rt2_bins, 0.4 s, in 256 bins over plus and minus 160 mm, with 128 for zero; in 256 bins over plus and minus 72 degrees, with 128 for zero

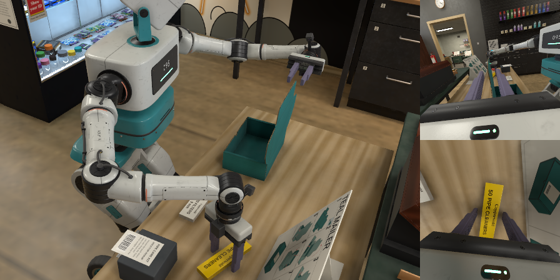R 491 -407 15, 0 0 -100, 86 -50 0, 73. L 550 201 272, -10 -100 0, -100 10 0, 36. Base. Camera 647 -1099 939, -24 77 -60, 95 32 4

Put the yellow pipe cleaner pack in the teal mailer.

0 128 128 128 128 128 128 189 128 128 128 128 128 128 184 128 128 128
